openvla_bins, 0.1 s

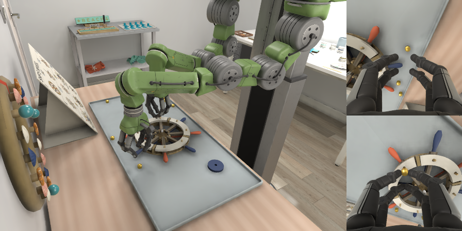R -67 -10 1053, -3 85 53, 86 29 -41, 11, tips 18 -12 147, 18 15 146, -18 6 146, -18 -6 146. L -128 117 854, -2 84 53, -71 37 -61, 25, tips 19 21 146, 18 -20 147, -18 -20 147, -18 20 146. Base. Camera 630, 3 -84 -54

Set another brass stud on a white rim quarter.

128 132 130 128 128 128 0 128 128 128 128 128 128 128 128 128 128 128 128 127 136 129 128 128 128 50 128 128 128 128 128 128 128 128 128 128 128 128 128 128 128
